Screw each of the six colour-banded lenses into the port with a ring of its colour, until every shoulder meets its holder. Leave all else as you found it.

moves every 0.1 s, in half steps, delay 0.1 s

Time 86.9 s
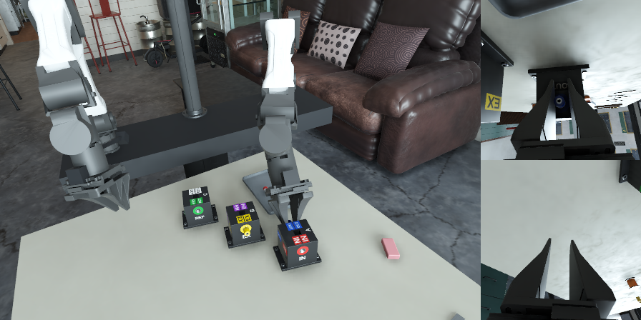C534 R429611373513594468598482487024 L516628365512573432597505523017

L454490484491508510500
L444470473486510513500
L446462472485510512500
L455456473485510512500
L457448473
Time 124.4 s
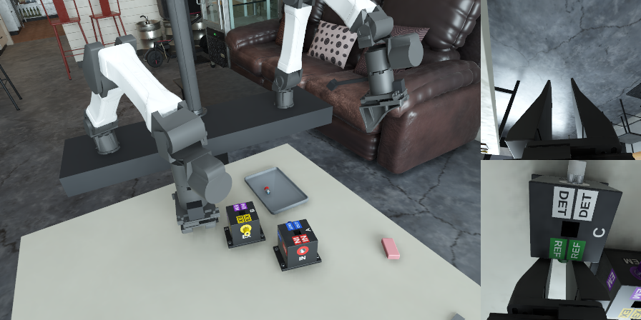C534 R466630379501600499598499522016 L580611437520594473558511581025

R544496510502500489500
R548478509500500483500
R543472508501498485500
R541464509501498485500
R541454507
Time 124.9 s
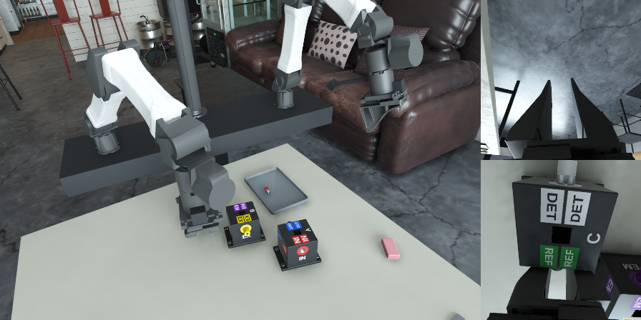C534 R469631380502600501597498523016 L580611437520594473558511581025

R542448504
R542442504
R542442504
R544450504
hold
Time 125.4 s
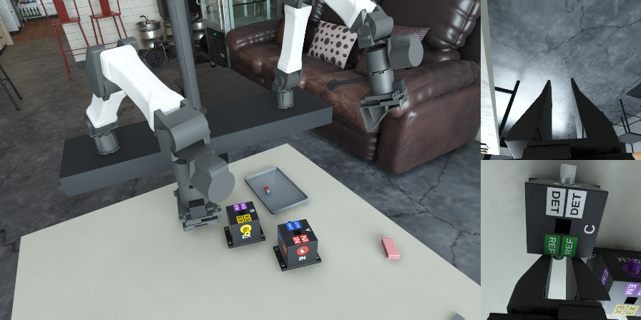C534 R468626380502600502597498522016 L580611437520594473558511581025

hold
hold
R523446492494500489508
R511426488492502496500
R534426505487502498500
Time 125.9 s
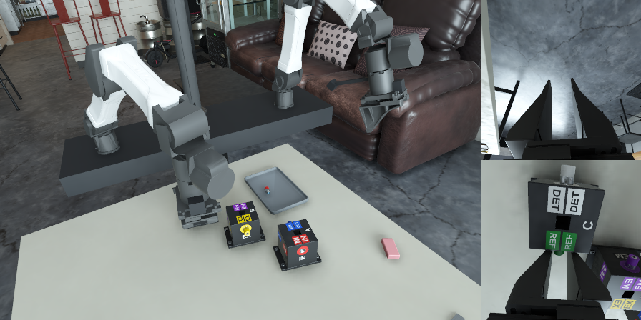C534 R468622379501600501598498522024 L580611437520594473558511581025

R564442533480500498500
R589468556478500499500
R594494563478500499500
R588512563478502497500
R584528564477502495500
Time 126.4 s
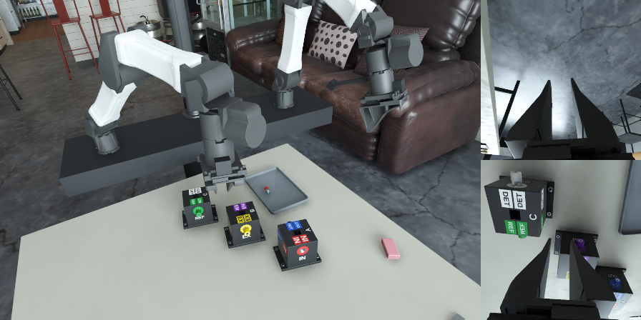C534 R484614388502599487598501522024 L580611437520594473558511581025

R579540568479502495500
R574540567481502494500
R563538559483502493500
R546540547487502494500
R526536533492500496500
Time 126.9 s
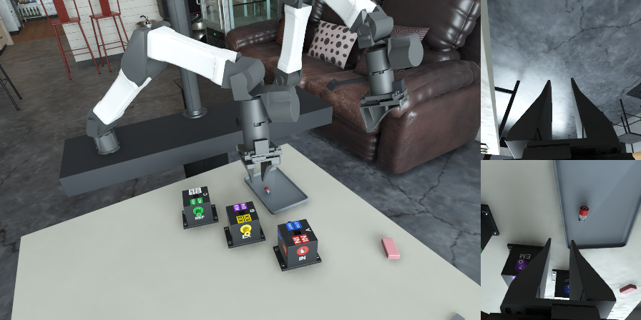C534 R504622405508595469598499520024 L580611437520594473558511581025

R515532518
R505522507
hold
hold
hold
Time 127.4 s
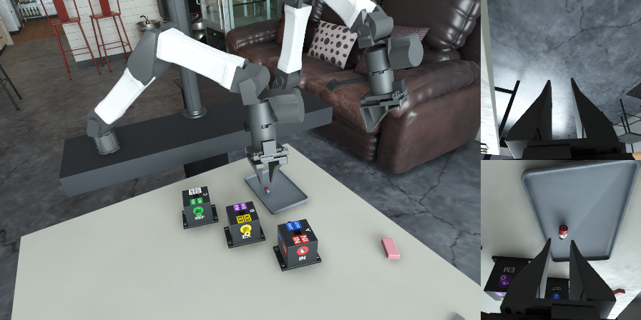C534 R507626408509594467598497520024 L580611437520594473558511581025

R501520496500502500500
R503532490
R502536493
R501532496501502502500
R499524498
R497520497
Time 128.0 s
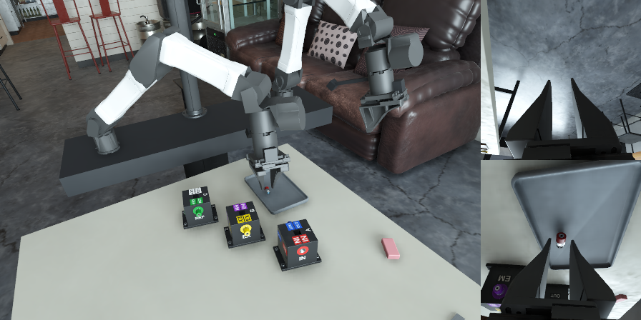C534 R508631407509594467598497519024 L580611437520594473558511581025

hold
R497510499
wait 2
R497510499500502500476
R497510499
hold
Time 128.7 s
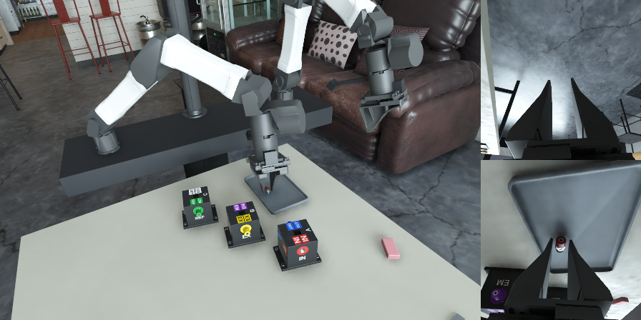C534 R508632407510594467598497519011 L580611437520594473558511581025

R496512499501500502500
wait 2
R498498501
R500486500500502500500
R499488496500514500500
R499492496501528502500
R501494496500550500500
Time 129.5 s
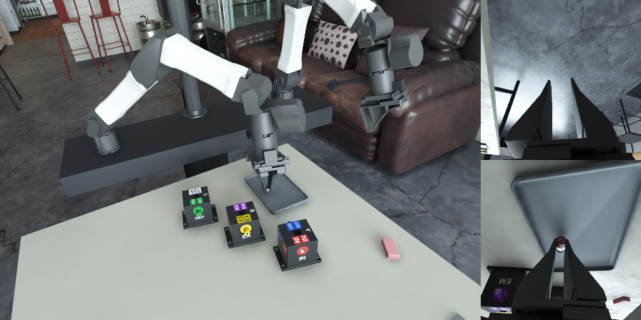C534 R507631408507594467599498514011 L580611437520594473558511581025

R502496495500566500500
R501506496500566500500
R499514498501554502500
R498518501501532502500
R500516500
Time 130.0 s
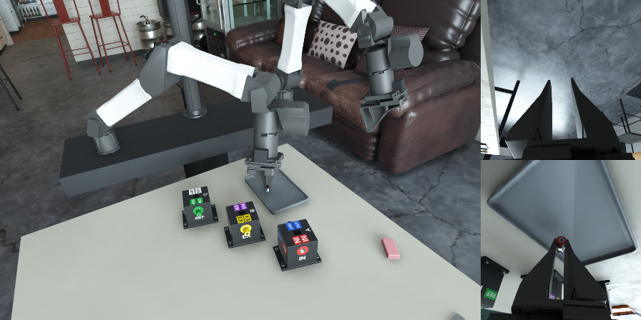C534 R508631407491595469594498467011 L580611437520594473558511581025

R497512499
R496508501499500503516
hold
hold
R497508499
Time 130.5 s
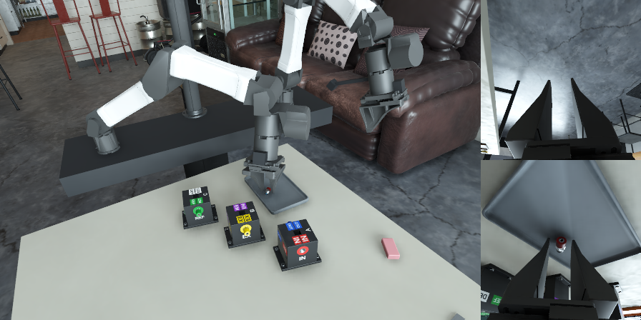C534 R508632407491594469593498464027 L580611437520594473558511581025

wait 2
R500502500
R499484498498500501500
R499466498
R500472500
R502482499499500498500
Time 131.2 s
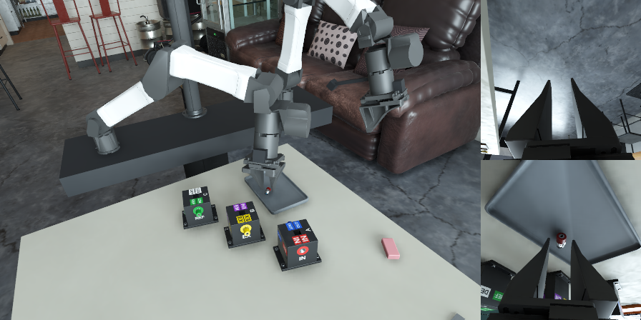C534 R507629407490594469593498464027 L580611437520594473558511581025

hold
hold
R496488508506482504497
R491484512513462508500
R491484518518438510500
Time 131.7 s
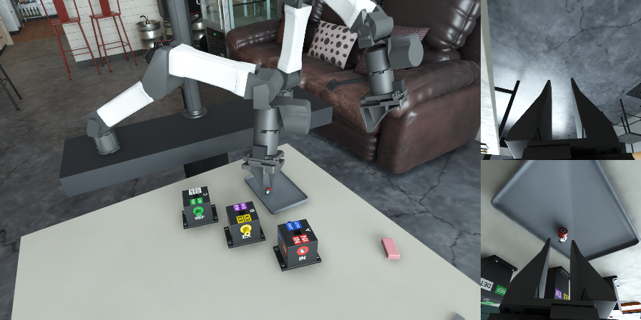C534 R507628407490595470595500467024 L580611437520594473558511581025

R488492519521424512500
R484500516521416512500
R485502512521416512500
R484502508520414510500
R487500505519414506500
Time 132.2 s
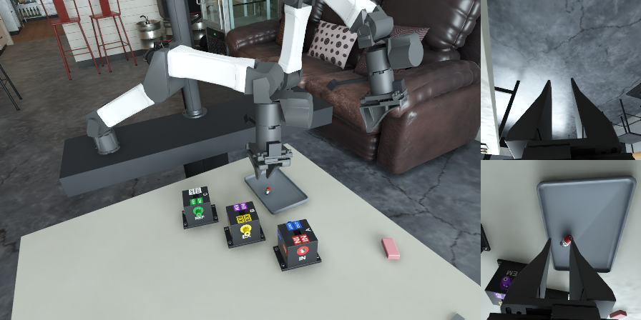C534 R504625411497598482595508531024 L580611437520594473558511581025

R487498500518412502500
R490500497515414499500
R492502494515414499500
R493500492514412497500
R499494490512412492500
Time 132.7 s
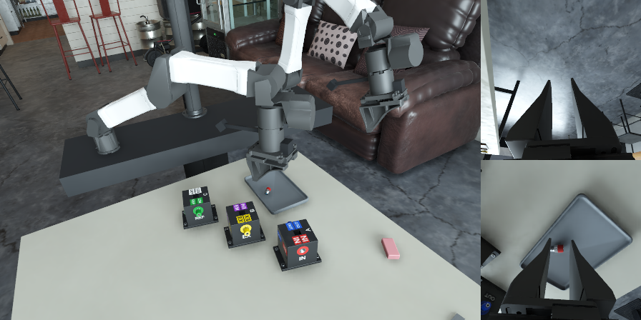C534 R502625411504600498540500592024 L580611437520594473558511581025

R503492490511412490500
R506492492511412488500
R510492492512414485500
R513494493510414482500
R518494496508414480500
